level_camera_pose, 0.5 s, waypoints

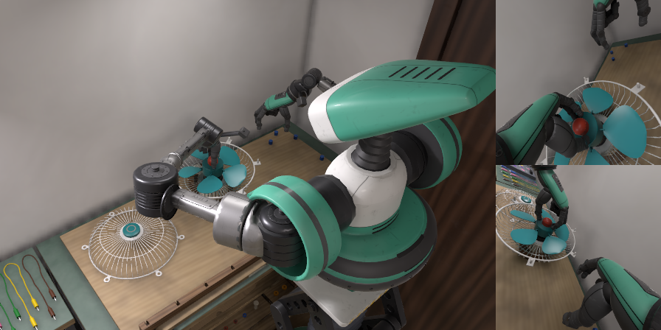R 120 926 1235, -1 100 -1, -98 -1 19, 76, tips 15 1 124, 24 92 125, 6 92 125, -10 40 66, -21 39 60. L -75 959 1095, 0 100 -1, 10 -1 -99, 36, tips 16 -21 124, 23 -73 126, 7 -73 125, -10 -40 63, -22 -39 58. Base. Camera 1159, 2 67 75, 100 -4 0
R530731559499600499402499519076t500500500i500500500m500500500r500500500l500500500 L481740524500600499510499401036t500500500i500500500m500500500r500500500l500500500 B500500500

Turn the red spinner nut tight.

R530731559499600499402499519077t500499500l500500499 L481739524500600499588499453036r500500502l500500501
